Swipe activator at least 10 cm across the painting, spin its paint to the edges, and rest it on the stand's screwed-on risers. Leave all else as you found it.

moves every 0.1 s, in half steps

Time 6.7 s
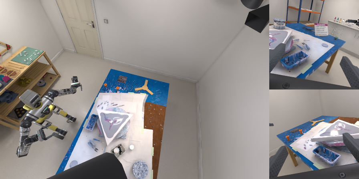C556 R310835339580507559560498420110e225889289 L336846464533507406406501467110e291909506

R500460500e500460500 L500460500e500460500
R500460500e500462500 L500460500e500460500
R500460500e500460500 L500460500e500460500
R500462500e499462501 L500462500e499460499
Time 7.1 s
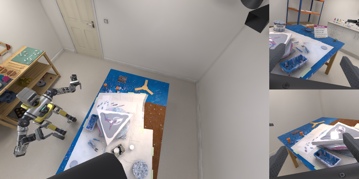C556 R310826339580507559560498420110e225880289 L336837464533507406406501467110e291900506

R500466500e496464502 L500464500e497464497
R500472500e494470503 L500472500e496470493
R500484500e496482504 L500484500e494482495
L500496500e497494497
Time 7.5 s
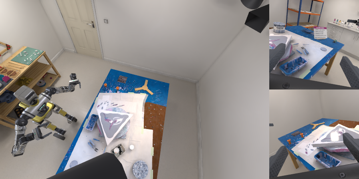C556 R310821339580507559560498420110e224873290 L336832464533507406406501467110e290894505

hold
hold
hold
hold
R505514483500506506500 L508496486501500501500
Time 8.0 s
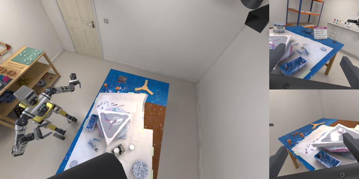C556 R310821339580507559560498420110e224873290 L336832464533507406406501467110e290894505

R509528464499514513500 L515494470
R512540449496520519500 L520492455504500501500
R515548440497522521500 L525492447506502503500
R516554436498524523500 L526490442506502503500
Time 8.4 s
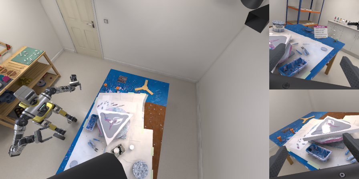C556 R313829329586518548548504413110e217871289 L340830455532511406405500467110e293890506

R516554433498526526500 L526490442504500501500
R515552434497526524500 L525490444506500500500
R513554436497526524500 L526492445507500501500
R512554434497526524500 L526492445506500503500
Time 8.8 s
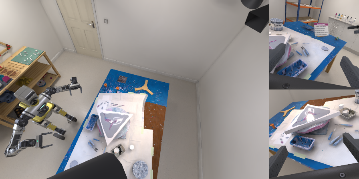C556 R316841315588535531529510405110e212867288 L346828442532515406405501468110e299884508

R513552433498524523500 L528490444504500501500
R513552433498524523500 L528490444504500501500
R512554434497526524500 L528490444504500501500e539470484
R510552436497526524500 L526490445504500501500
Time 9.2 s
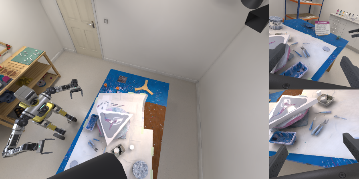C556 R319853300585552513509511401110e211863286 L352826430531519407405501468110e306877507

R510552436497524524500 L526490445506500503500
R510552436498524523500 L528490444506500503500
R510552436498526523500 L526490442504502501500
R510552436497526524500 L525490444504502501500
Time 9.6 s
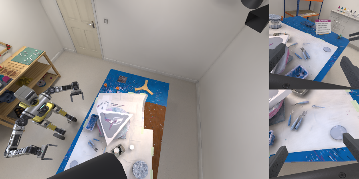C556 R321865286575566497488509401110e216863286 L358824417530524408405501469110e315870500

R508552436497524524500 L526490445506500503500
R508552436497524524500 L526490445506500503500
R508550439498524523500 L525490444504500501500
R507540449498522520500 L521494454504500501500
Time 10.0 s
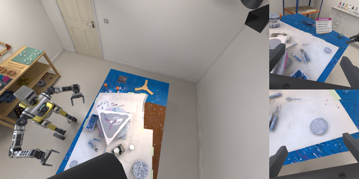C556 R323876272560578483469503405110e225864287 L364822405529528409405500470110e323865490

R504530463498516514500 L514494467
R502516480499508507500 L507496484
hold
hold
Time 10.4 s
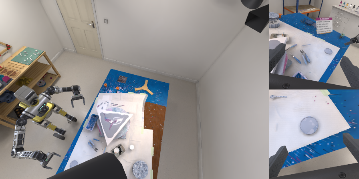C556 R324881266553582478462500408110e229865287 L366822400529530409405500470110e325863486

hold
hold
B495500504
B485500512
L499498501 B474500521
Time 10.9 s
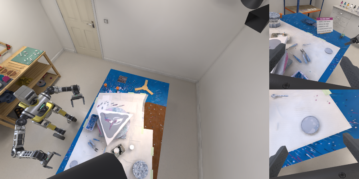C556 R324881269553582479463500407110e229865288 L364822403530530409405500468110e322863489

R497496503 B465499528
R500498503 L499498501 B457498535
B449498542
L497498503 B442498547
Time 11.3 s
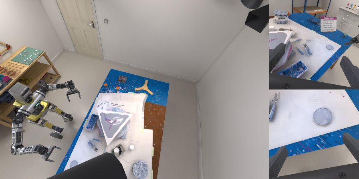C556 R321881285555582485473500404110e225865295 L347822423540529413409500458110e296863504

B438497550
R500498500 B435497553
B434497554
B434497554
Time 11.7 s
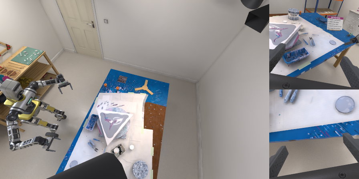C556 R313880310557582494489500401110e217865304 L316822451553529421417500444110e253863522

L500500500 B436496552
B440497549
B445497545
B452498540
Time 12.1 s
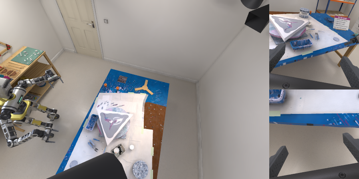C556 R302880332557582502504500400110e207865311 L283821471565529430426500432110e210863532

B459499534
R501502499 B468499527
B478499519
R500502497 L503502497 B488500510
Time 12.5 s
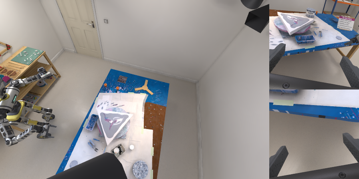C556 R294880343557582507513500401110e202865314 L264821480571529436433500426110e186863534

L506502497 B498500504
B509500506
B519501514
B529501523
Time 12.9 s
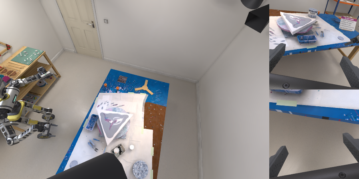C556 R299880347557582509515500401110e208865316 L265821483572529437434500424110e186863536

L500502503 B538501531
B546501537
R503502503 L501502501 B552502542
B558503547
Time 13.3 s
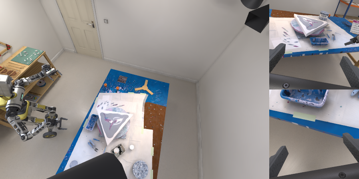C556 R325880370555582515526500403110e238865329 L277821502579529446443500418110e193863545

L500500503 B562503551
B565503553
B567503554
B567504553
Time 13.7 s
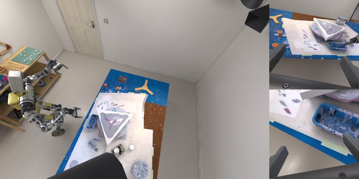C556 R359880409552582524541500409110e280865354 L290821530586529459457500410110e200863560

B564503552
B560503549
B556503545
B550502540
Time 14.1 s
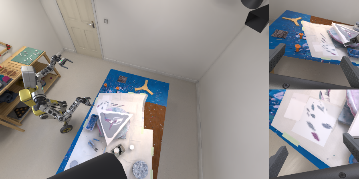C556 R385881449548582531555500416110e315865383 L298821559592529473471500404110e205863575

B542501534
B533501527
R498498496 B523501519
B514500511
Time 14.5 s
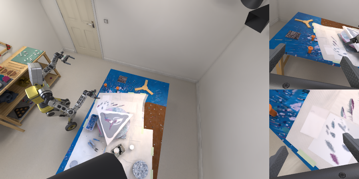C556 R397881474545582535562500421110e333865402 L301822577594529481480500402110e206863583

R498498496 L501498496
hold
hold
L499500501
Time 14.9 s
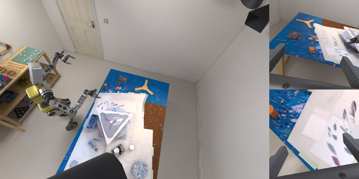C556 R398880475545582536562500422110e334865403 L301821577594529481480500402110e207863584

hold
hold
hold
B501500494
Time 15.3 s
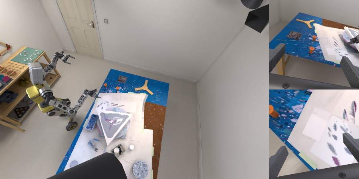C556 R398880475545582536562500422110e334865403 L301821577594529481480500402110e207863584

B505500481
R501500499 L501500499 B510500465
R503502497 L504502498 B514499451
L504500498 B516499441
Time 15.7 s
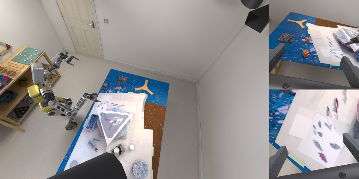C556 R402880457549582530552500415110e330865394 L318822570591529470469500405110e221863587

R500500497 B518499435
L501500499 B518499433
B518499436
B515499444
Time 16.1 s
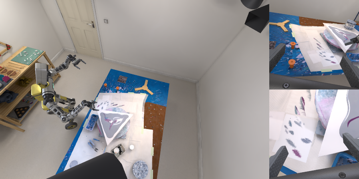C556 R403880425554582520534500406110e321865378 L345822552583529453450500413110e253863589

B512499455
B508500470
R500500503 L497500503 B504500486
L496500504 B504500492
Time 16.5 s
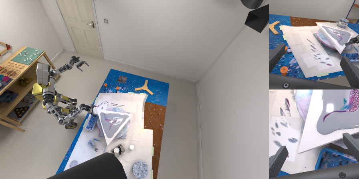C556 R402881414555582516527500404110e315865371 L354822545579529446444500417110e269863588

R500498503 B510500485
R501500499 B519500471
B528499457
R500502497 L504502498 B535498446
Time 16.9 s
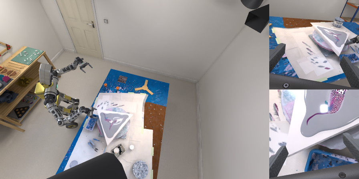C556 R405880399557582510517500401110e314865367 L369821535573529439436500423110e285863587

R500502497 L503500497 B541498437
L503500497 B544497431
B546497428
B547497427
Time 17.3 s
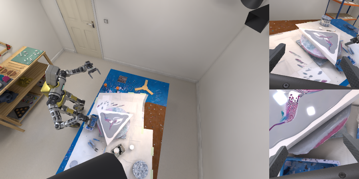C556 R405880369557582498496500400110e310865357 L400822509558529424421500439110e327863578

R499500499 B546497428
B543497433
B539498440
B533498449
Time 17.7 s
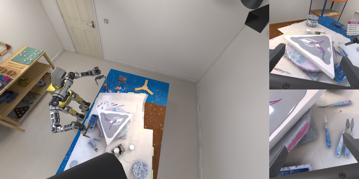C556 R400880341556582486476500403110e304865348 L422822479542530414410500456110e366863561

R501500501 B525499460
B517499473
R500498503 L497498503 B508500486
R502498504 L497498506
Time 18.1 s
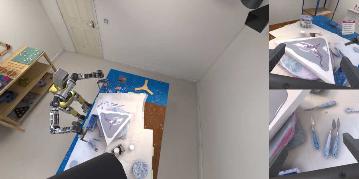C556 R397881331554582483469500405110e301865345 L429822467536530411407500462110e382863550

L497498506
hold
hold
hold
hold
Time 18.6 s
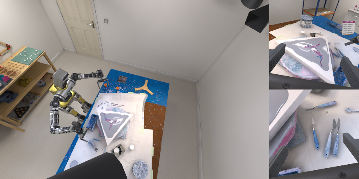C556 R397881332554582482469500405110e301865345 L428821469536529412407500462110e381863551

B502500500
B511500500
B526500500
B537500499
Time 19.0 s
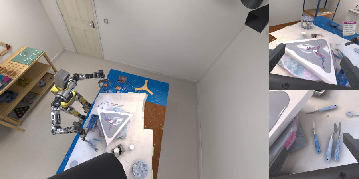C556 R403880330555582482469500405110e306865343 L435821467536529412407500462110e386863550

B539500499
B530500500
B513500500
hold
